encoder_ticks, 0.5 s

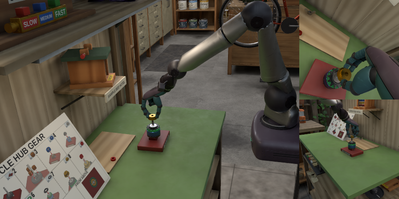R joints -40 23 -38 109 13 17 5, 561 56 137, 0 -1 -100, 99 -13 0, 24, tips 15 27 124, 24 65 125, 6 66 126, -10 43 56, -22 42 51. Torso joints 672. Base. Camera 157 1264 770, 30 -87 -40, -95 -29 -7
1597,2306,1618,3288,2197,2240,2101,24,15,27,124,24,65,125,6,66,126,-10,43,56,-22,42,51,672,0,0,2048

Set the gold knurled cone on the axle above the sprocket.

1642,2335,1669,3305,2229,2190,2082,9,17,46,119,23,55,123,6,54,121,-10,42,56,-21,41,51,672,0,0,2048
